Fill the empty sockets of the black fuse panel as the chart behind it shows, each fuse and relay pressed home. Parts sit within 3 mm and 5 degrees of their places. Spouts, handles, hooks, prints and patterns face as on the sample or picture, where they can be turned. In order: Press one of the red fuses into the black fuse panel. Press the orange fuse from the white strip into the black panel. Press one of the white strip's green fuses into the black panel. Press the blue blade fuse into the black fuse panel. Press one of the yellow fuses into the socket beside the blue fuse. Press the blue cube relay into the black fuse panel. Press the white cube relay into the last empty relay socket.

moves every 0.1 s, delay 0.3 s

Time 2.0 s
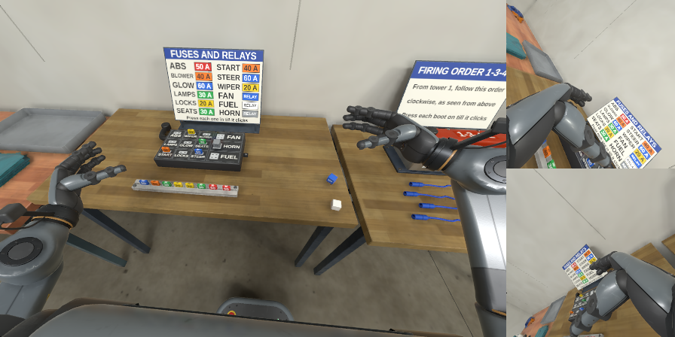C549 R554556332402510515516504599096t517487622i529606624m506607625r482607621e602603228 L408575327556503583583503444096t517513622i529394624m506393625r482393621e410589187

hold
B500500503
B500500509
B500500519
B500500529
L499500499 B500500538
R498500501 B500500546
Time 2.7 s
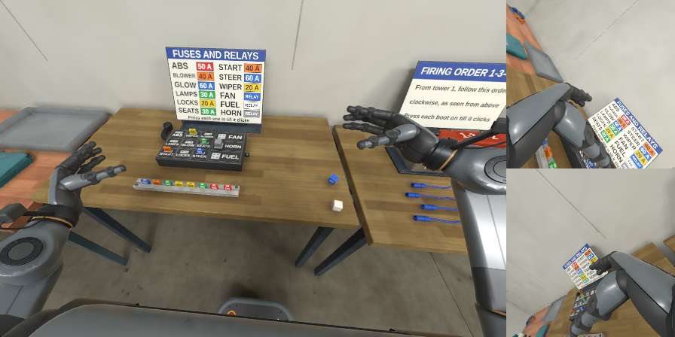C549 R554556332402510515516504599096t517487622i529606624m506607625r482607621e602603227 L408575327556503583583503444096t517513622i529394624m506393625r482393621e410589188

B500500554
L499500500 B500500560
B500500565
B500500570
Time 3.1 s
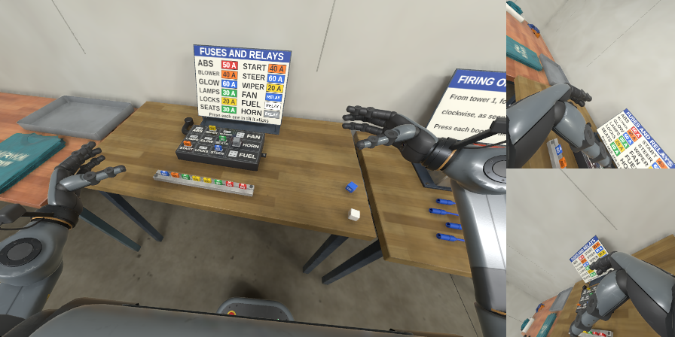C549 R554557332402510515516504599096t517487622i529606624m506607625r482607621e602603226 L408575327556503583583503444096t517513622i529394624m506393625r482393621e410589189

B500500575
B500500579
L499500499 B500500582
B500500582
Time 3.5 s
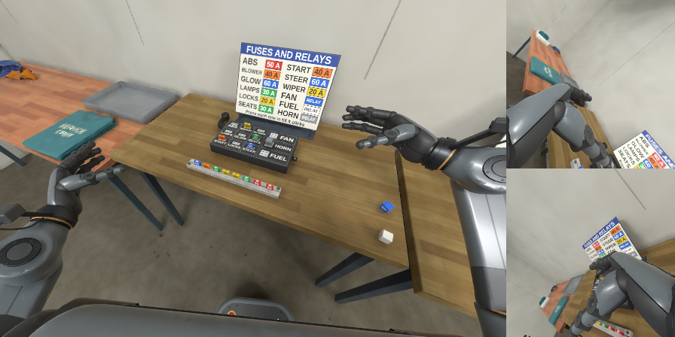C549 R554557332402510515516504599096t517487622i529606624m506607625r482607621e602603225 L408575327556503583583503444096t517513622i529394624m506393625r482393621e410589190

B500500582
B500500580
B500500579
B500500575
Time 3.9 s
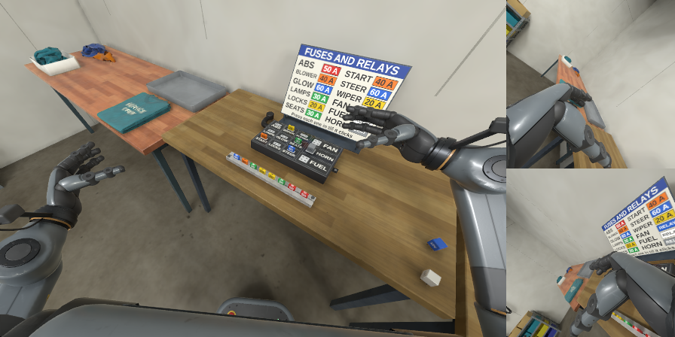C549 R554556332402510515516504599096t517487622i529606624m506607625r482607621e602603225 L408575327556503583583503444096t517513622i529394624m506393625r482393621e411590190

B500500570
B500500565
L501500500 B500500559
B500500551
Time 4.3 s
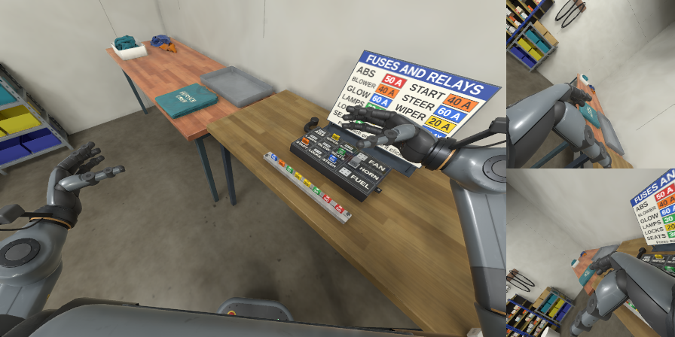C549 R554556332402510515516504599096t517487622i529606624m506607625r482607621e602603225 L408575327556503583583503444096t517513622i529394624m506393625r482393621e411590190

B500500543
B500500536
R501500499 L501499501 B500500527
B500500517
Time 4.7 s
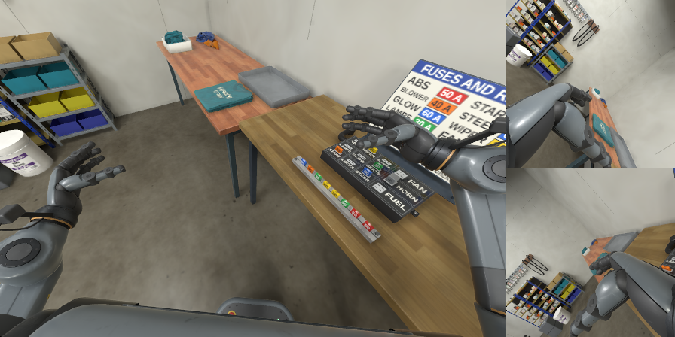C549 R554556332402510515516504599096t517487622i529606624m506607625r482607621e602603226 L408575327556503583583503444096t517513622i529394623m506393625r482393621e411590189

R501500499 L501500501 B500500507
B505500502
R501500500 B517500500
B532500499
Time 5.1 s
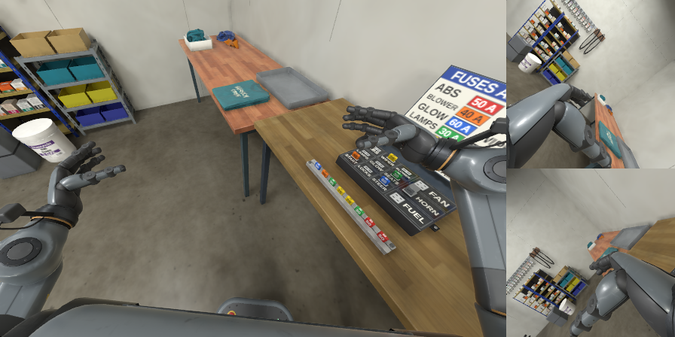C549 R554556332402510515516504599096t517487622i529606624m506607625r482607621e602603227 L408575327556503583583503444096t517513622i529394623m506393625r482393621e411589188

B545500499
B553500499
B557500500
B557500500
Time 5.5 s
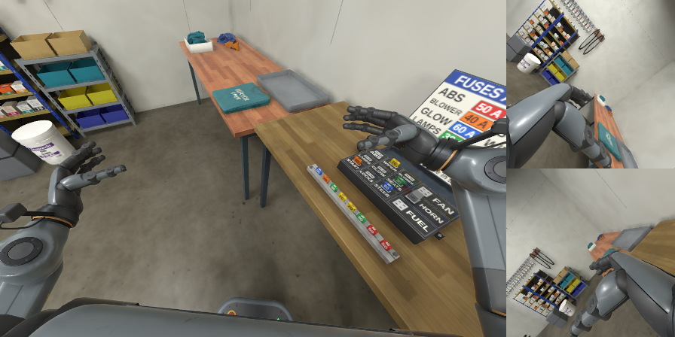C549 R555556332402510516516504599096t517487622i529606624m506607625r482607621e602603227 L408575328556502583583503444096t517513622i529394623m506393625r482393621e410589187

B552500500
B543500499
B531500500
B516500500
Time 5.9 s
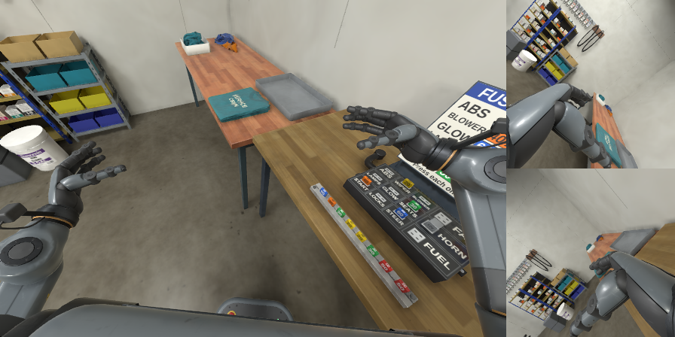C549 R554557332402510515516504599096t517487622i529606624m506607625r482607621e601603224 L408575327556503583583503444096t517513622i529394623m506393625r482393621e410589184

B504500497
B499500489
B499500478
R501500501 L501500501 B500500466
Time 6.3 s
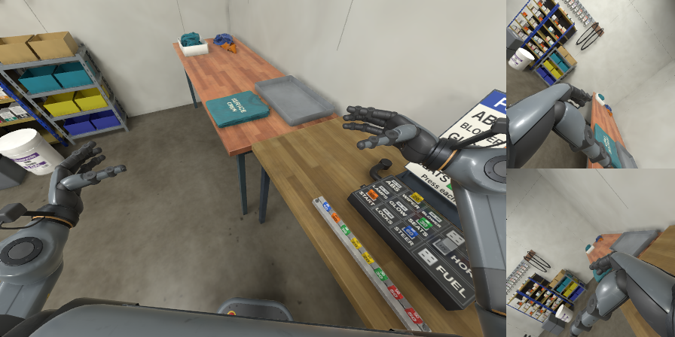C549 R554557332402510515516505599096t517487622i529606623m506607625r482607621e602603226 L408576327556503583583502444096t517513622i529394623m506393625r482393621e410589186

B500500456
L502500502 B500500448
R501500498 B500500441
B500500435
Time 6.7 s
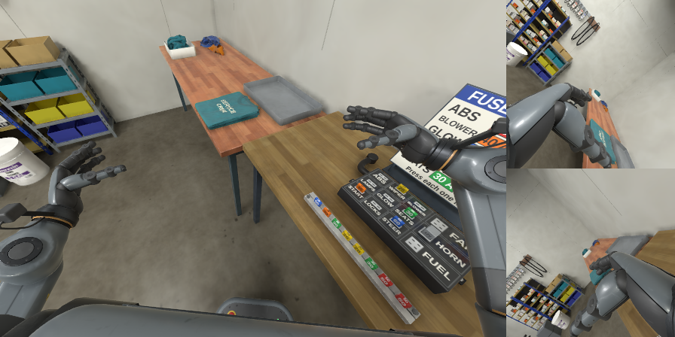C549 R555556332402510515516504599096t517487622i529606623m506607625r482607621e602603229 L408575327556503583583503444096t517513622i529394623m506393625r482393621e411589186

L500500500 B500500429
B500500424
R501500500 B500500421
L501500500 B500500420
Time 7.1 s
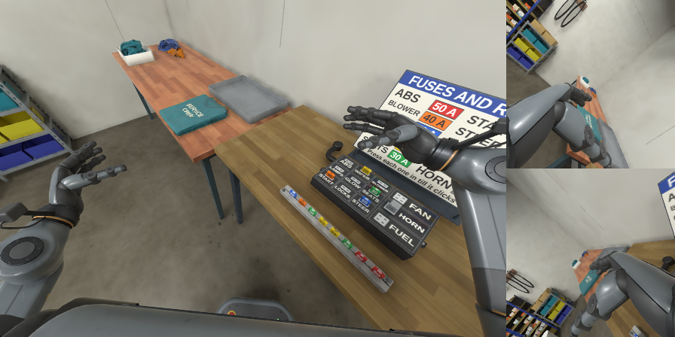C549 R555556332402510515516504599096t517487622i529606623m506607625r482607621e601603231 L409575327556503583583503444096t517513622i529394623m506393625r482393621e410588185

B500500420
B500500422
B500500425
B500500430
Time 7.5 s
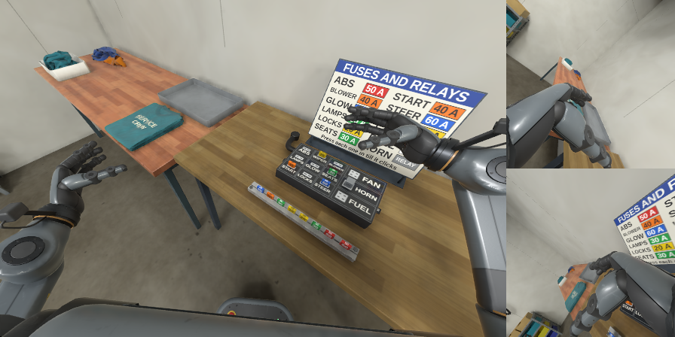C549 R555556332402510515516504599096t517487622i529606623m506607625r482607621e602603227 L409575327556503583583503444096t517513622i529394623m506393625r482393621e409588188

B500500436
B500500444
R499500500 L499500499 B500500452
B500500461
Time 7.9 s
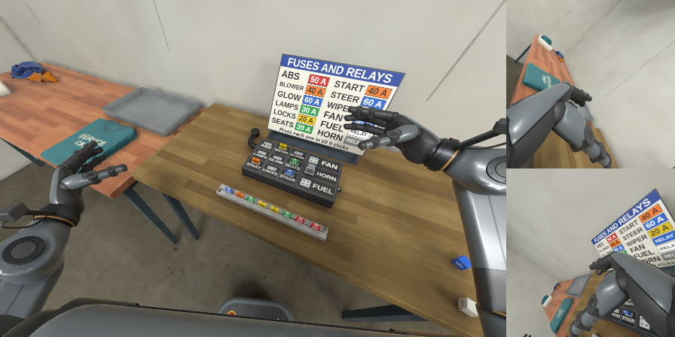C549 R555556332402510515516504599096t517487622i529606623m506607625r482607621e601603230 L409575327556503583583503444096t517513622i529394623m506393625r482393621e410588185

B500500472
R499499501 L499500500 B500500482
R498499501 L498500499
hold
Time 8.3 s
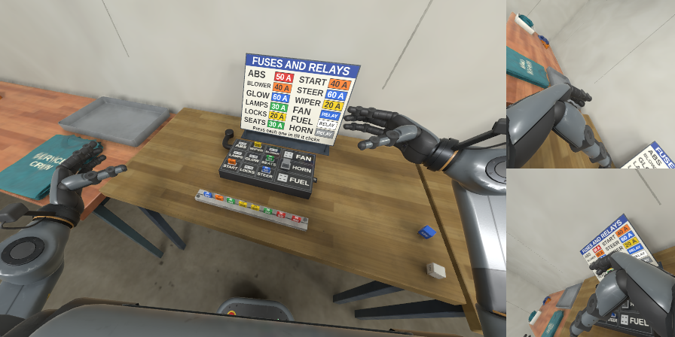C549 R555557332402510515516504599096t517487622i529606623m506607625r482607621e601603229 L409575327556503583583503444096t517513622i529394623m506393625r482393621e410588187

hold
R500500500
hold
hold
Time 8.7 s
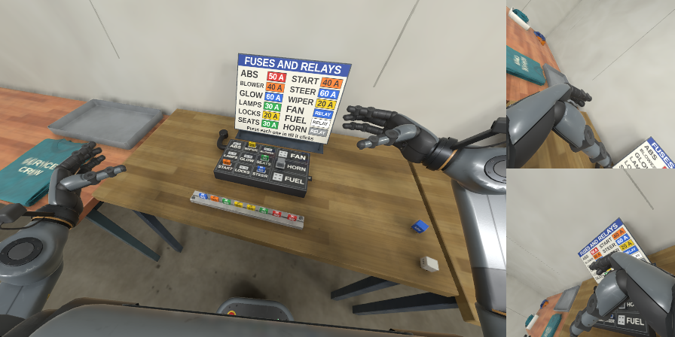C549 R554556332402510515516504599096t517487622i529606623m506607625r482607621e602603228 L408575327556503583583503444096t517513622i529394623m506393625r482393621e411589187

hold
Lr501507501
Lr503532498
Lr505561475
Lr504556450
Lr502531454
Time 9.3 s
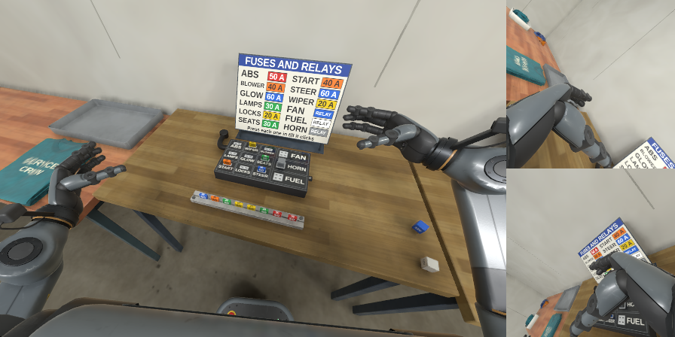C549 R554556332402510515516504599096t517487622i529606623m506607625r482607621e602603228 L408575327556503583583503444096t517513622i529394623m506393625r482395621e411589187

Lr500507474
Lr500502492
Lr500500495
L503499502501502500500t500495501i500504501m500505500r500499496
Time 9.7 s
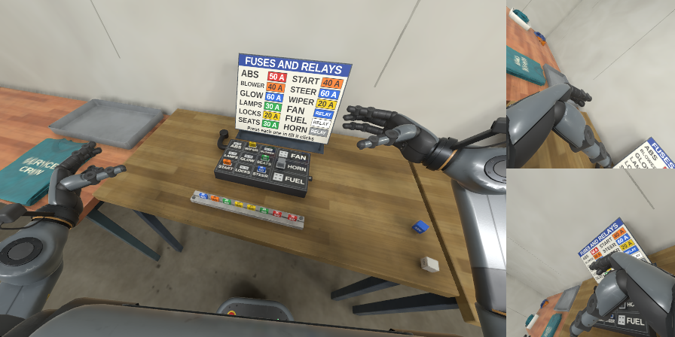C549 R554556332402510515516504599096t517487622i529606623m506607625r482607621e602603228 L408575327556503583583503444096t517513622i529394623m506393625r487460578e410589187

L509498507502506501500t500490502i499510501m500511500e509519512
L518497513502511503500t500486502i499511501m500512500e505524521
L529496520502516504500t500488501i499512500m500512500e494523529
L538496524500521506500i499511500m500512500e476513535
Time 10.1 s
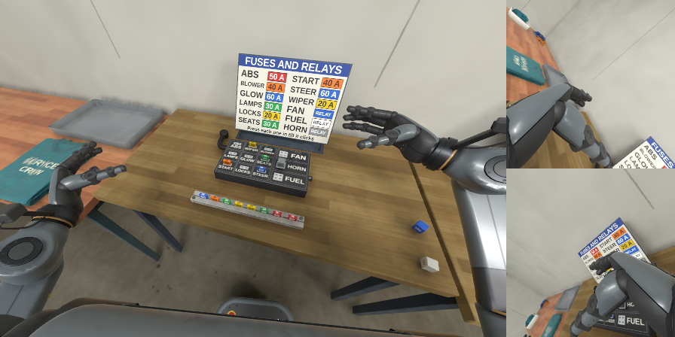C549 R554556332402510515516504599096t517487622i529606623m506607625r482607621e602603228 L409575327557502582582503443096t517512622i529395624m506394625r487460568e412591188

L546497525497524510500i499511500m500512500e458498539
L551499522495524514500t500497498i499511500m500512500e446483542
L554502518493522518500t500492499i499511500m500512500e440467546
L555506513491519521500t500490500i499512500m500512500e441453550
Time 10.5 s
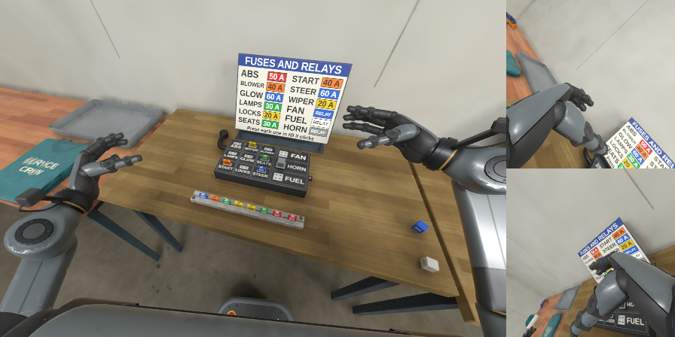C549 R554556332402510515516504599096t517487622i529606623m506607625r482607621e602603228 L421573335574505567566509425069t517497625i527411625m506410625r487460567e408599200

L556509507490517523500t500488500i499507500m500507500e449444554
L555513501491514525500t500489500i499506500m500505500e461443557
L553517497492512527500t500490500i500504500m500503500
L549519493494511527500t500498499m500503499
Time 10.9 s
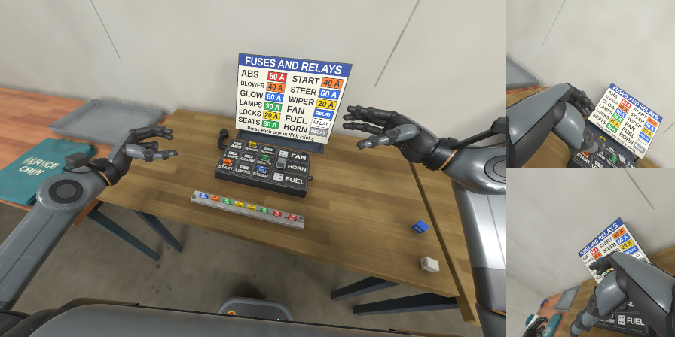C549 R554556332402510515516504599096t517487622i529606623m506607625r482607621e602603228 L445575342587531537535513407048t517490624i526425625m506425625r487460567e384587220

L543519490496509525500t501486497i499509498m500509497r500500498e497466558
L539520487498508525500t500497500i500500499m500501500r500500499
L540523484499509526500t500493499i500503499m500502500
L543526481500510527500t499503502i500496501m500496502r500500501
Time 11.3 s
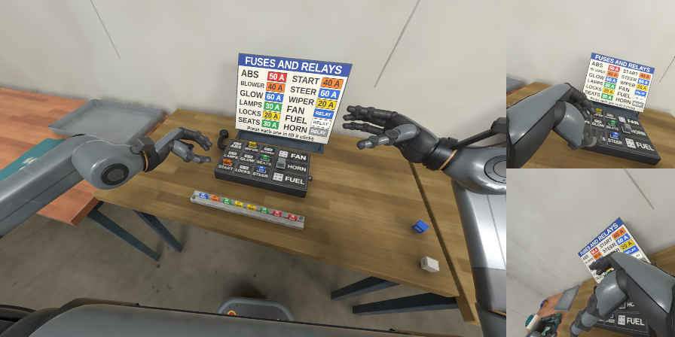C549 R554556332402510515516504599096t517487622i529606623m506607625r482607621e602603228 L468583341574566516512511401031t517479624i525431625m506431624r487460567e373566246

L545529478501511528500t499502501
L544530475502511527500
L538528475502511524500t500501500m500499500
L530525477501509521500
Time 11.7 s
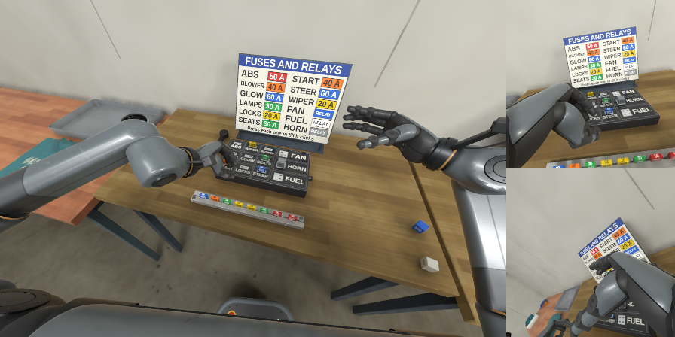C549 R554556332402510515516504599096t517487622i529606623m506607625r482607621e602603228 L485595334544589507494510401022t517472623i525434624m506434624r487460566e380567272

L521520482500507515500
L514513488500505510500
L506507494
L502502498
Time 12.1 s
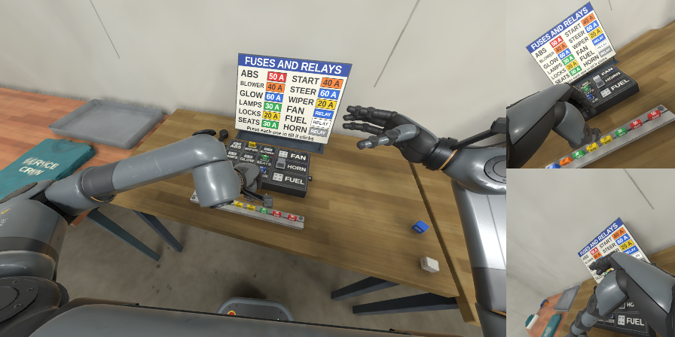C549 R554556332402510515516504599096t517487622i529606623m506607625r482607621e602603228 L500608323510599505476507403027t517475624i525432625m506431625r487460567e399576295

L500500499500500500500
hold
hold
hold
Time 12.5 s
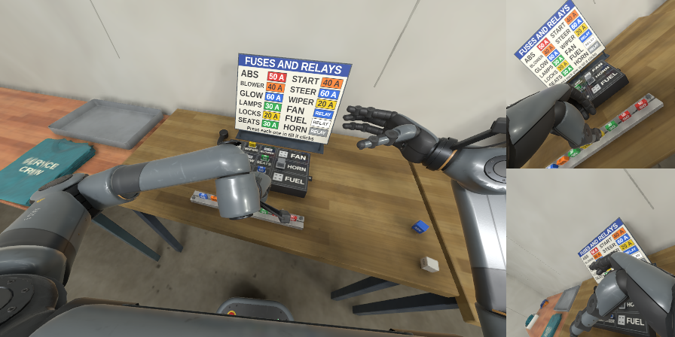C549 R554556332402510515516504599096t517487622i529606623m506607625r482607621e602603228 L504611320501600505471505404027t517475624i525432625m506431625r487460567e406577299

L505507501
L511514501
L518521502e516514502
L522524503e520516502
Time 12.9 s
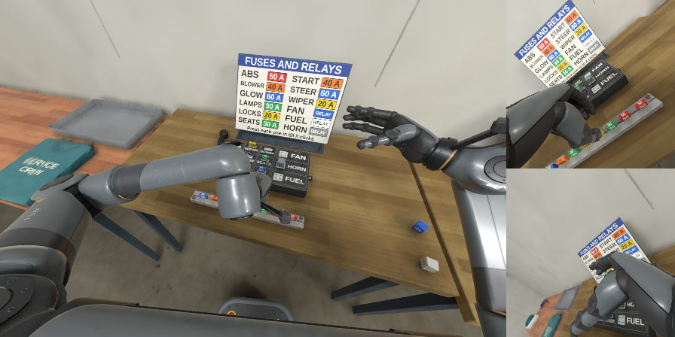C549 R554556332402510515516504599096t517487622i529606623m506607625r482607621e602603228 L504612320501600505471505404027t517475624i525432625m506431625r487460567e406577299

L519521502e517512502
L513515501e511502505
L506508501e505498504
Le501498502
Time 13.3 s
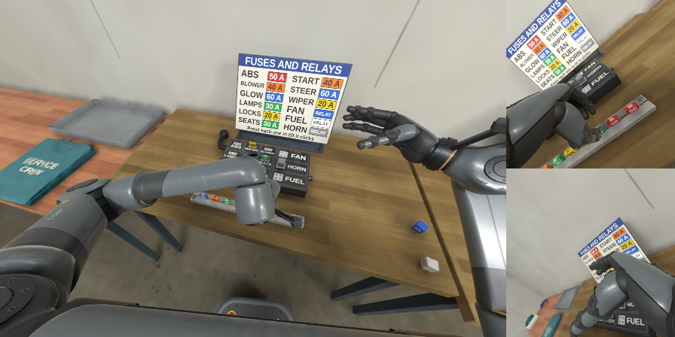C549 R554556332402510515516504599096t517487622i529606623m506607625r482607621e602603228 L512621321501600505471505404027t517475624i525432625m506431625r487460567e413583300

L500499500
hold
hold
hold
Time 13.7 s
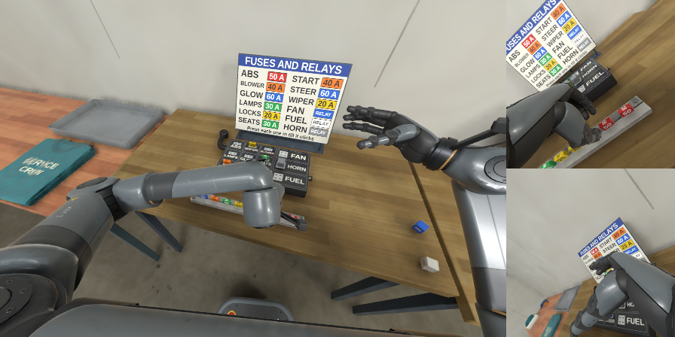C549 R554556332402510515516504599096t517487622i529606623m506607625r482607621e602603228 L515624322501600505472505404027t517475624i525432625m506431625r487460567e416583301

L506510499t500495500i500505500m500505500e505498504
L510520498e510497507
L509520498t500495500i500505500m500505500e509497506
L505513499t500496500i500505500m500505500e505496504
L501506499t500496500i500505500m500505500e502497502
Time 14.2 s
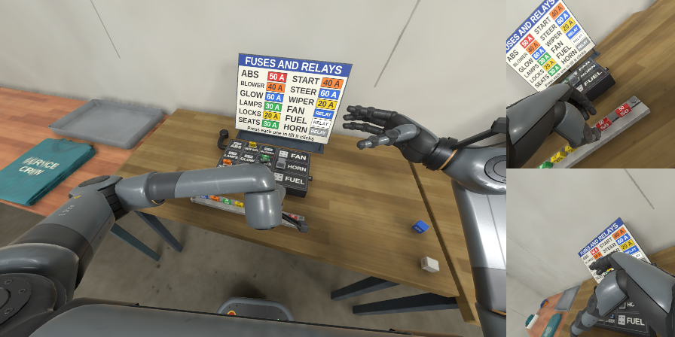C549 R554556332402510515516504599096t517487622i529606623m506607625r482607621e602603228 L516625321501600505471505404025t517474624i525433625m506432625r487460567e417582302

Lt500496500i499505500m500505500
Lt500496500i499506500m500506500
Lt500495500i499506500m500506500
L501500500t500500499m500506500
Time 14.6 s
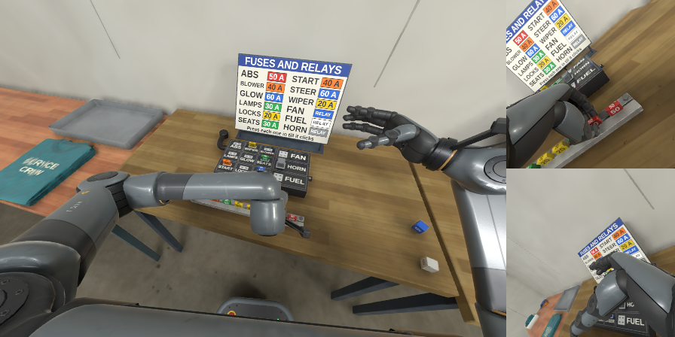C549 R554557332402510515516504599096t517487622i529606623m506607625r482607621e602603228 L518632321501600505472505404011t517468624i525440625m506440625r487460567e420581304

Lt501491497i500505498m500503498
Lt503475490i499511495m500509494r500500497
Lt505461481i499517491m500515490
L500499500t506460478i498520490m500518489r500500497
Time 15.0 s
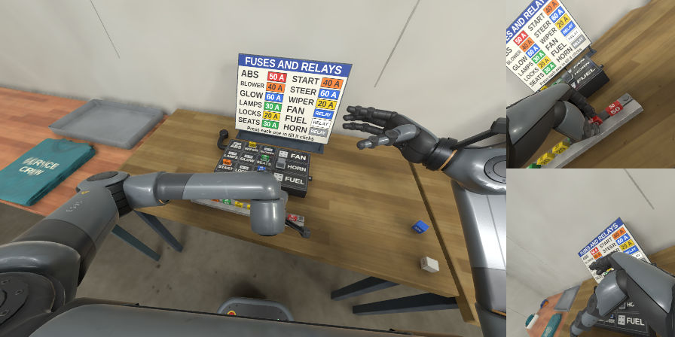C549 R554557332402510515516504599096t517487622i529606623m506607625r482607621e602603228 L518631321501600505472505404006t517468624i524445625m506445626r487460567e420581304

L500493500i498521490r500500497
L500486500r500500497
L500477501t507462479r500500497
L500469501i498522489r500500497
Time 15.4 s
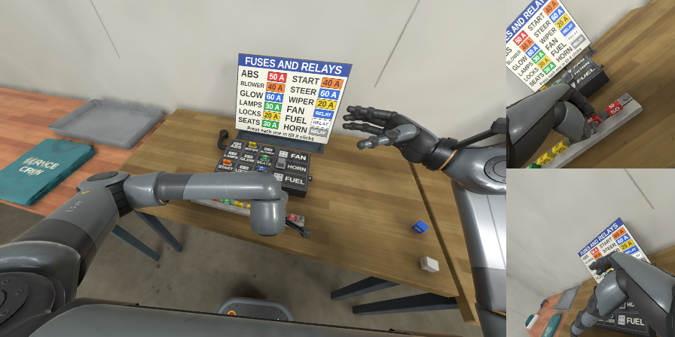C549 R554556332402510515516504599096t517487622i529606623m506607625r482607621e602603228 L518632321501600505472505404002t516464623i524445625m506445624r487460564e420581304

L498461505e499486507
L494458512r500499497e495484506
L487470526e487483502
L481485539e480486497
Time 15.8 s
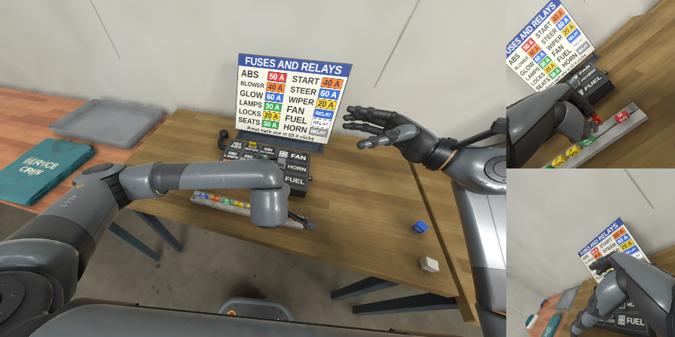C549 R554556332402510515516504599096t517487622i529606623m506607625r482607621e602603228 L518620321501600505471505404002t516463623i524445625m506445624r487460560e420577306

L478495546r500499499e478490493
L477500547e481491493
L477501547e485492494
L478500547e487494495
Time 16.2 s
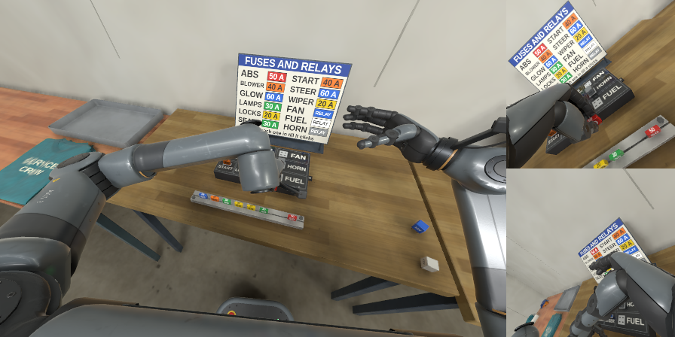C549 R554556332402510515516504599096t517487622i529606623m506607625r482607621e602603228 L512608334501600505471505404002t516463623i524445625m506445624r487459557e415570307

L477500547e492496496
L477501547
L477501547
L477500546501499500500
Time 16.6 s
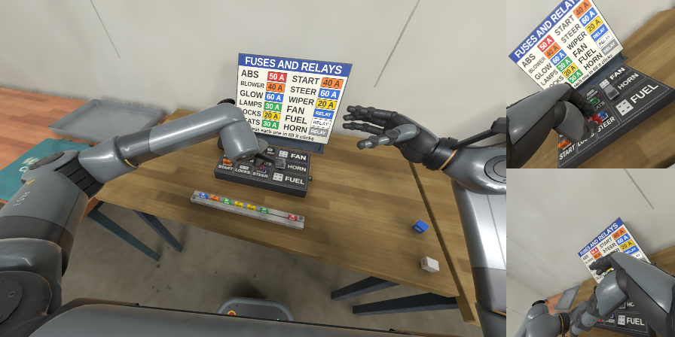C549 R554556332402510515516504599096t517487622i529606623m506607625r482607621e602603228 L503608355501600505471505404002t516463623i524445625m506445624r487458557e408567305

L478500546
L478500546
L477500546
L478502545
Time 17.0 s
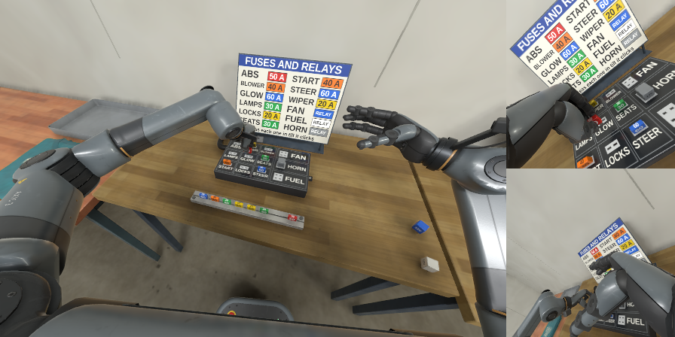C549 R554556332402510515516504599096t517487622i529606623m506607625r482607621e602603228 L493609375501600505472505404002t516463623i524445625m506445624r487458557e406565304

L482508537e513505506
L487516526
L493518513
L498515504
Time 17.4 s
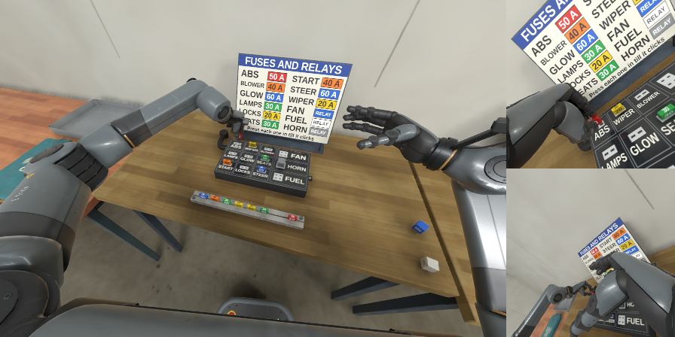C549 R554556332402510515516504599096t517487622i529606623m506607625r482607621e602603228 L484609395502600505472505404002t516463623i524445625m506445624r487458557e410564307

L500511500
L500506499
hold
L501500499500500501500
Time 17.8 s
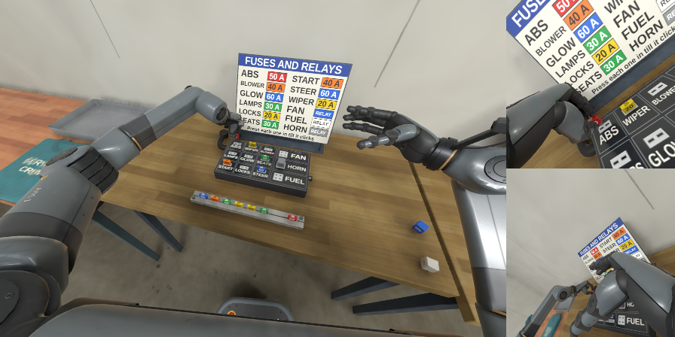C549 R554556332402510515516504599096t517487622i529606623m506607625r482607621e602603228 L481616400502600505472505404002t516463623i524445625m506445624r487458557e413567308

L500500500
hold
hold
hold
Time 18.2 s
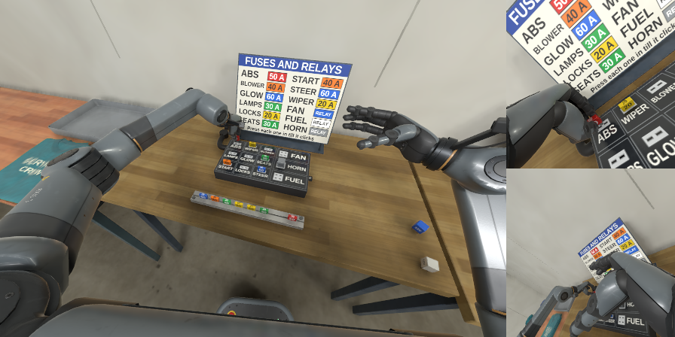C549 R554556332402510515516504599096t517487622i529606623m506607625r482607621e602603228 L481617400501600505472505404002t516463623i524445625m506445624r487458557e414567308

L502502500504501496500
L503504500507502493500
L501505500505502495500
L500504500
L501504500
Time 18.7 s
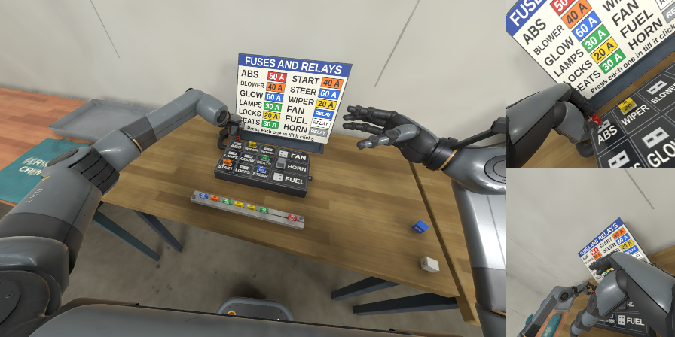C549 R554556332402510515516504599096t517487622i529606623m506607625r482607621e602603228 L481617401504600507471508405002t516463623i524445625m506445624r487458557e413568307

L501504500
L500504500
L499504499
L500504499
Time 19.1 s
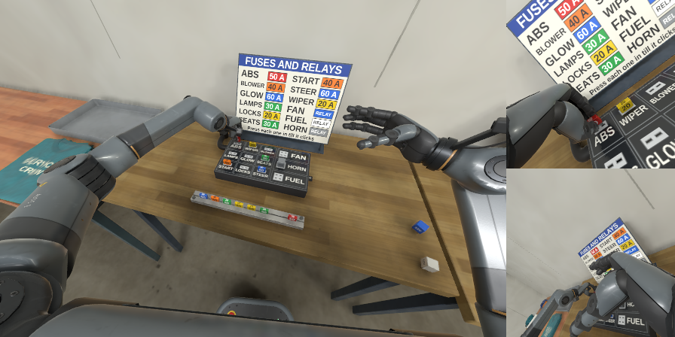C549 R554556332402510515516504599096t517487622i529606623m506607625r482607621e602603228 L482619401508599512470514406002t516463623i524445625m506445624r487458557e411570305

L500505500
hold
hold
hold
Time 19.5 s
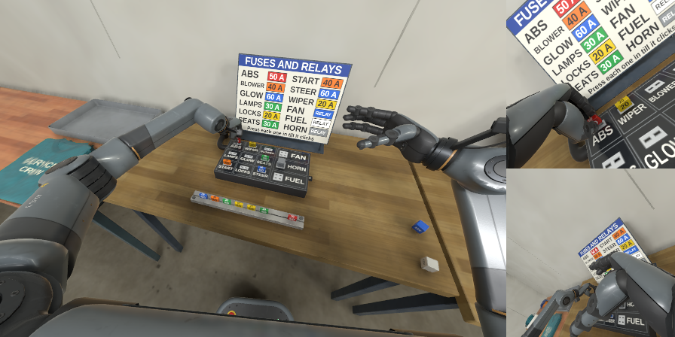C549 R554556332402510515516504599096t517487622i529606623m506607625r482607621e602603228 L482621401508599512470514406002t516463623i524445625m506445624r487458557e412571305

L500508500
L500512500
L500514499
L500515499
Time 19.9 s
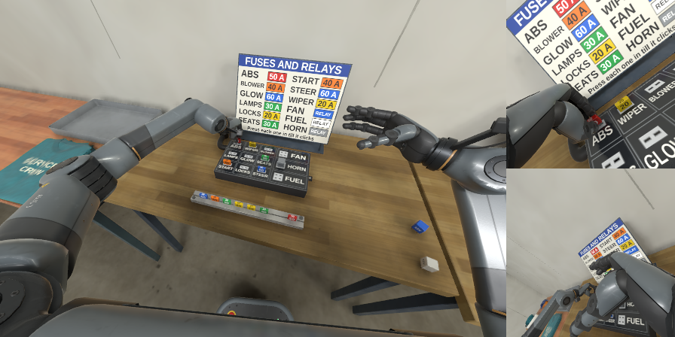C549 R554556332402510515516504599096t517487622i529606623m506607625r482607621e602603228 L482621401508599512470514406002t516463623i524445625m506445624r487458557e412571306

L500519500t508463480i498523488r500499500
L500521500t506462479i498522489
L500521499
L500517500
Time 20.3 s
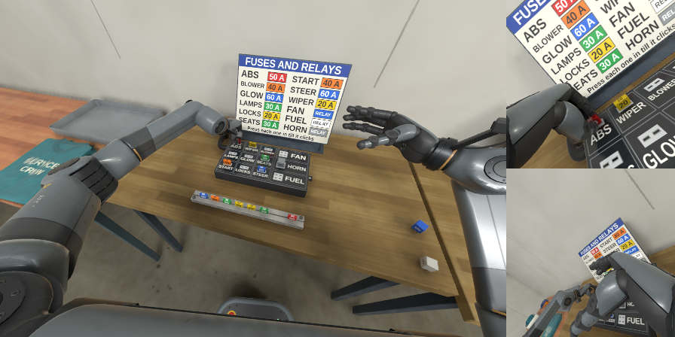C549 R554556332402510515516504599096t517487622i529606623m506607625r482607621e602603229 L482622402509599513470515406002t516463623i524445625m506445624r487458557e412572306

L500514500
L500509500
L500504500
L500500500
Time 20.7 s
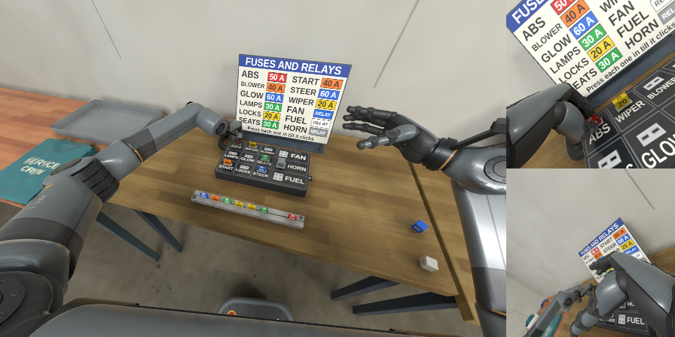C549 R554556332402510515516504599096t517487622i529606623m506607625r482607621e602603229 L482623402509599513470515406002t516463623i524444625m506445624r486457557e412572306

L500500500
hold
hold
Lt503479492i499511496m500510495
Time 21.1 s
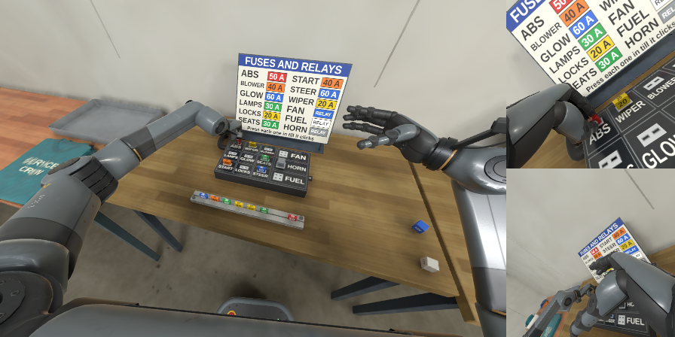C549 R554556332402510515516504599096t517487622i529606623m506607625r482607621e602603228 L482623401508599512470514405002t516463623i524444625m506445624r486457557e412571305

L500502500t500501500i500501500m500501500
Li500499500m500499500
L500501500t500501500i500499500m500499500
L500494500t500501499i500498499m500498499
L500486498t500502500i500498500m500498500
L498478490500500500500t500508500i501491499m500491499r500501504e490496496
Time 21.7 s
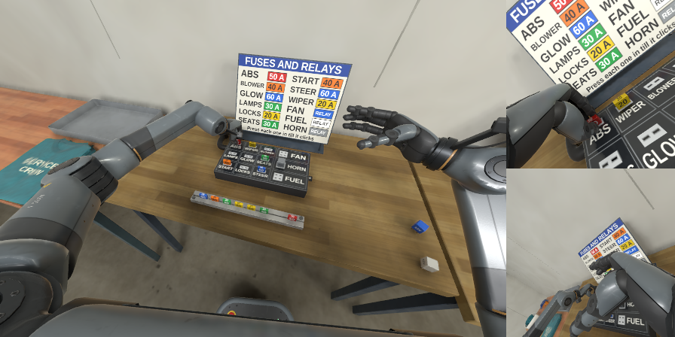C549 R554556332402510515516504599096t517487622i529606623m506607625r482607621e602603228 L482623401508599512470514406005t516465623i524443625m506444625r486457557e412571305

L494477480499500501500t500510501i501490500m500490500r500502506e482493492
L490486467t501507501r500502507e474493486
L488498457498500501500r500501505e469496479
L486503453r500501504
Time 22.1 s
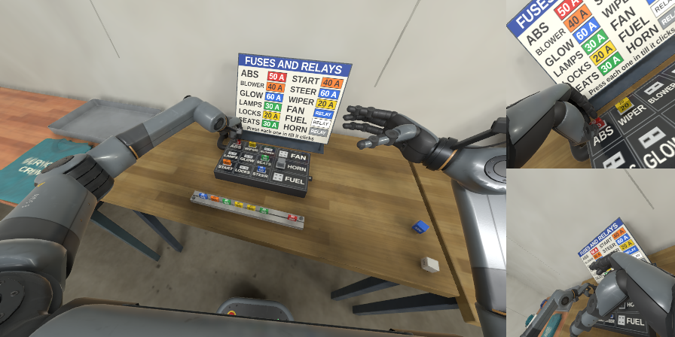C549 R554556332402510515516504599096t517487622i529606623m506607625r482607621e602603227 L482618399508599511470513405012t516468623i525439625m506440624r486457557e410570304

L486503452498500501500
L487503452498500501500
L487503452498500501500
L487502453497500501500
